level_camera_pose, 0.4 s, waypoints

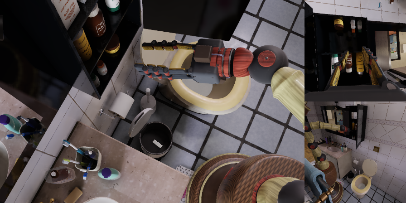R -6 783 318, -92 35 20, -22 -2 -98, 48. Camera 2135, 0 97 26, 100 0 0
R498696330408535520478498402048

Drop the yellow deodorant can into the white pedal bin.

R485670331405531508491500400048
